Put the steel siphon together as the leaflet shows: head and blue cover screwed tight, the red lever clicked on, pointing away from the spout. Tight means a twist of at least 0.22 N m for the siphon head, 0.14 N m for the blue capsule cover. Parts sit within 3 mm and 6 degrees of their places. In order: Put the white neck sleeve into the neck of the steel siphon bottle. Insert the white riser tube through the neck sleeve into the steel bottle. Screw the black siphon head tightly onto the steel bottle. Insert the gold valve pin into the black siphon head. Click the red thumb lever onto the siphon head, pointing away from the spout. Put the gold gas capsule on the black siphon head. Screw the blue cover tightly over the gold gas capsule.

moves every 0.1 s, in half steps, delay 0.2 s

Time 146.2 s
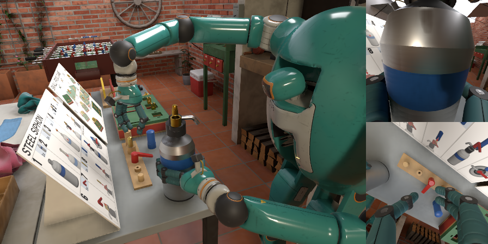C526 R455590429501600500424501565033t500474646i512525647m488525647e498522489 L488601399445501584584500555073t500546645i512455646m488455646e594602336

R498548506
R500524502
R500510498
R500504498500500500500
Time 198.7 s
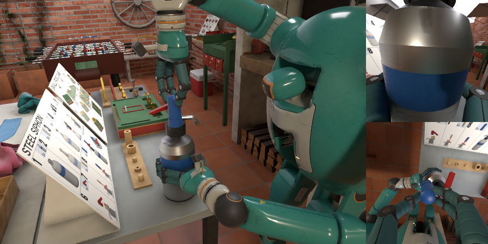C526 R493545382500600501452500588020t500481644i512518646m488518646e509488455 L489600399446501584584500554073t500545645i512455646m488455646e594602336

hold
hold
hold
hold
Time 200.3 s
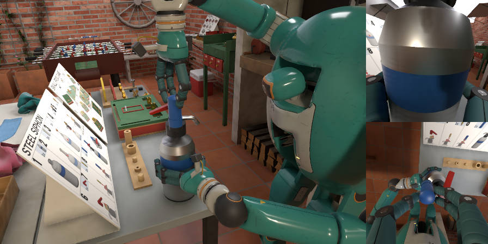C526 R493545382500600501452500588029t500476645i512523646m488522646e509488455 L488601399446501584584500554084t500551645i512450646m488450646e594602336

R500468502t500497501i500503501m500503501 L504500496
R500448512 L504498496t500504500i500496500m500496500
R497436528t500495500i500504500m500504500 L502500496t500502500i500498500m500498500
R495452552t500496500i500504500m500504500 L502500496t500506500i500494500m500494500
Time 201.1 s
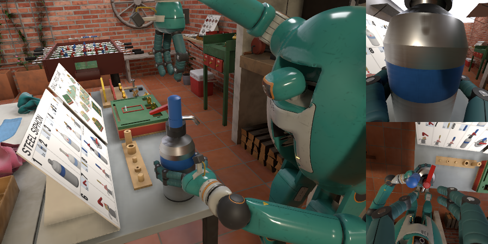C526 R492533397500600500452500588041t500470645i512529647m488529647e509482469 L490601397446501584584500554098t500558645i512443646m488443646e595602335

R492502574t500497500i500503500m500503500 L514500482t500501500i500499500m500499500
R493498556t500496500i500504500m500504500 L519496469t500508500i500492500m500492500
R497500538 L527500461t500501500i500499500m500499500
R498500518m500502500 L537502445t500507500i500493500m500493500
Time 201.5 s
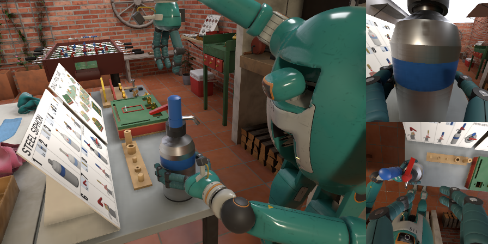C526 R490533413500600500452500588051t500465645i512533647m488534647e509482484 L492600393445501584584500555109t500564645i512438647m488438647e598602333

L544500431t500501500i500499500m500499500
L548500429t500506500i500494500m500494500
L544500439t500501500i500499500m500499500e544494485
L531500453t500504500i500496500m500496500e530498497
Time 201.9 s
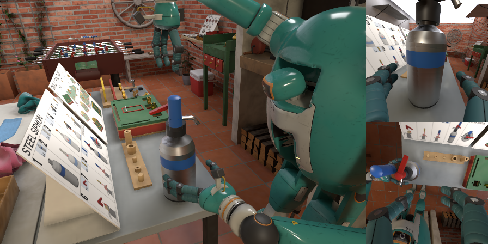C526 R490533415500600500452500588054t500464645i512535647m488535647e509482486 L502600379445501584584500555119t500569645i512432647m488432647e608601327

L519500469e518502504
L510502486e508502504
Li500499500m500499500e502502500
L500498500
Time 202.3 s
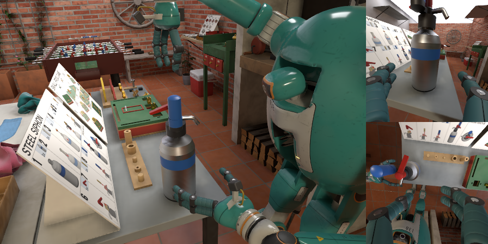C526 R490533415500600500452500588054t500464645i512535647m488535647e509482486 L507601372445501584584500555126t500573645i512428646m488428646e613601327

hold
hold
hold
hold
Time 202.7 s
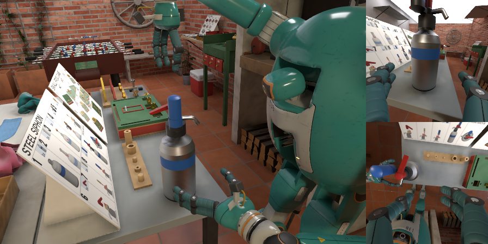C526 R490533415500600500452500588054t500464645i512535647m488535647e509482486 L507600372445501584584500555126t500573645i512428646m488428646e613601326

R500502500
hold
hold
hold
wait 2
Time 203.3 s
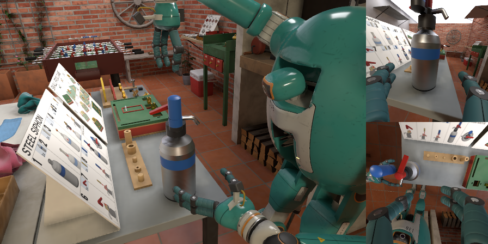C526 R490533415500600500452500588054t500464645i512535647m488535647e509482486 L507600372445501584584500555126t500573645i512428646m488428646e613601326

hold
hold
hold
hold
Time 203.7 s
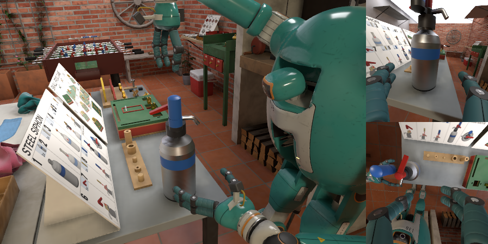C526 R490533415500600500452500588054t500464645i512535647m488535647e509482486 L507600372445501584584500555126t500573645i512428646m488428646e613601326

hold
hold
hold
hold
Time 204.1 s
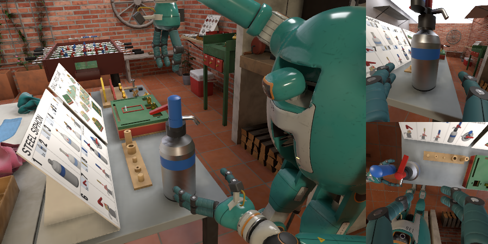C526 R490533415500600500452500588054t500464645i512535647m488535647e509482486 L507600372445501584584500555126t500573645i512428646m488428646e613601326

done
